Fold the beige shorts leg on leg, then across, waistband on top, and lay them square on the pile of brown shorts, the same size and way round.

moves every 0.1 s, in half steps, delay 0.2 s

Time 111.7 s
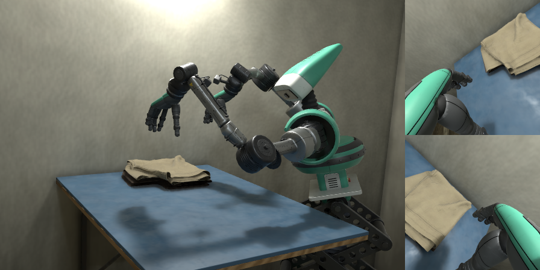C509 R518557679499600500436500577096t515488623i521606624m504606625r487607621l472604602e572513737 L475558614497600498561500421096t515512623i521394624m504394626r487393622l472396602e545568580

hold
hold
hold
hold
hold
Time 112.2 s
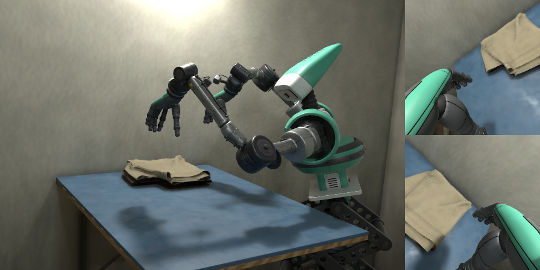C509 R518558679499600500436500577096t515488623i521606624m504606625r487607621l472604602e572513737 L475558614497600498561500421096t515512623i521394624m504394626r487393622l472396602e545568580

hold
hold
hold
hold
hold
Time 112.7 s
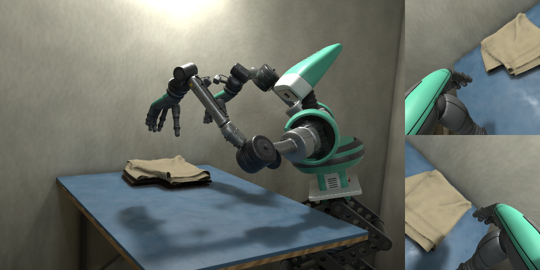C509 R518558679499600500436500577096t515488623i521606624m504606625r487607621l472604602e572513737 L475558614497600498561500421096t515512623i521394624m504394626r487393622l472396602e545568580

done
